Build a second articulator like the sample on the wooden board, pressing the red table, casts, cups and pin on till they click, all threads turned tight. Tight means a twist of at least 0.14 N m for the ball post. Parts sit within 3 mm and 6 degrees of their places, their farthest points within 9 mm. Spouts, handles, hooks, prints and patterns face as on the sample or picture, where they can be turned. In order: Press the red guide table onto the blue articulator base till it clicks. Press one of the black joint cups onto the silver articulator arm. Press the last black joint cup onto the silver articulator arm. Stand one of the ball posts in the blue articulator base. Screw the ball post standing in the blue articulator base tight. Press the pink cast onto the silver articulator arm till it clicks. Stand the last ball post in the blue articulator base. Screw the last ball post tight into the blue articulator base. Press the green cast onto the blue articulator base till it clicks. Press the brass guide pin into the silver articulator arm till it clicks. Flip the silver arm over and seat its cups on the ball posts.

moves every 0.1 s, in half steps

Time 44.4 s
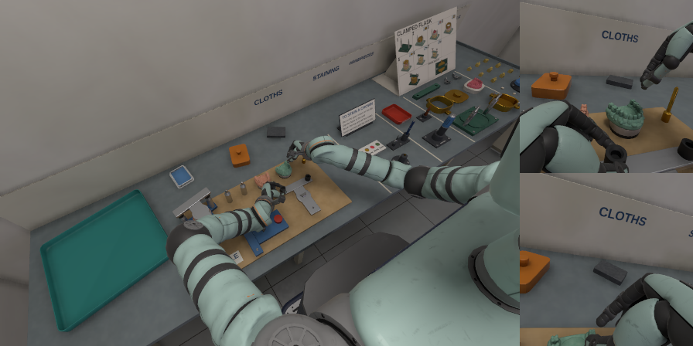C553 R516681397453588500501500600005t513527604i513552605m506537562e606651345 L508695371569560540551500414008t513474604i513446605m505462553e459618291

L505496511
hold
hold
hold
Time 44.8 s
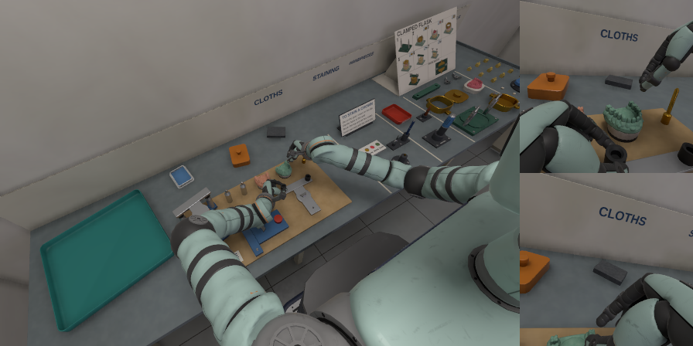C553 R516681397453588500501500600005t513527604i513552605m506537562e606652345 L509695373569560540551499414008t513474604i513446605m505462553e461618293

L502502498
L502510498
L502510498
L502508498
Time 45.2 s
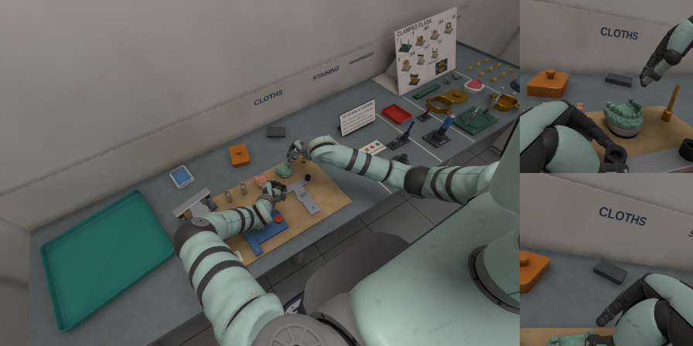C553 R516681397453588500501500600005t513527604i513552605m506537562e606652345 L509697373569560540550499414008t513474604i513446605m505462553e462619293

L502508498
L500506498
L500502498
hold
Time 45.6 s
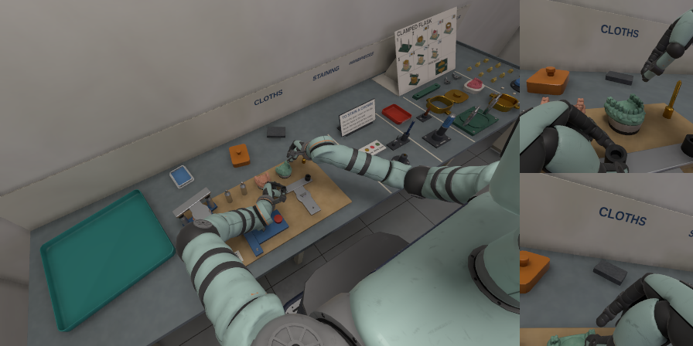C553 R516681397453588500501500600005t513527604i513552605m506537562e606652345 L509698373569560540551499414008t513474604i513446605m505462553e463621292

hold
L502500498t501484495i502516494
L502502498t503470486i505530485m500500501
L500504498t507457472i510542470
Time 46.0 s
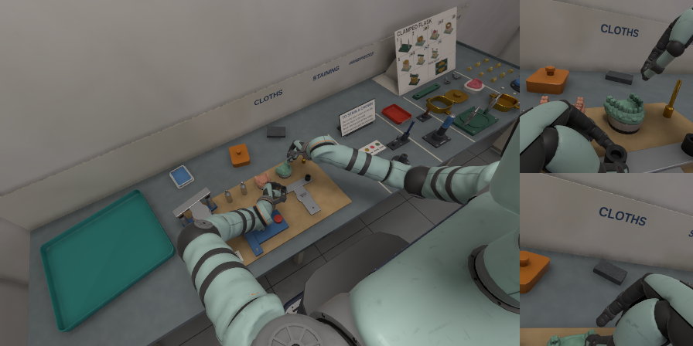C553 R516681397453588500501500600005t513527604i513552605m506537562e606652345 L509699373569560540551499414007t513474604i513447605m505462553e463622292

L500508498t507454468i510543467
L501512496t507455468m500500499
L502514498t505456469
L500516498
